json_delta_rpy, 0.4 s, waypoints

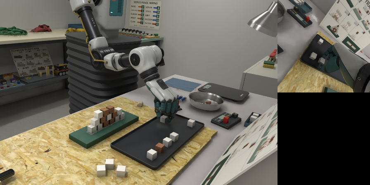R 607 -200 36, 0 0 -100, 99 13 0, 14, tips 15 26 124, 15 67 126, 6 44 74, -10 40 66, -21 39 59. Base. Camera 1059 -803 399, -65 67 -35, 70 71 6

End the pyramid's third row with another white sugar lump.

{"arm": {"position": {"x": 0.0, "y": 1.4, "z": -1.7}, "grip": 0.08, "thumb": {"thumb_x": 0.0, "thumb_y": 4.0, "thumb_z": 0.0}, "index": {"index_x": 0.0, "index_y": -6.0, "index_z": 0.0}, "middle": {"middle_x": -0.1, "middle_y": 0.3, "middle_z": -0.1}, "ring": {"ring_x": 0.0, "ring_y": -0.1, "ring_z": 0.0}, "little": {"little_x": -0.3, "little_y": 0.7, "little_z": -0.7}}, "base": {"forward": 0.0, "left": -0.1, "turn_left": 0.0}}
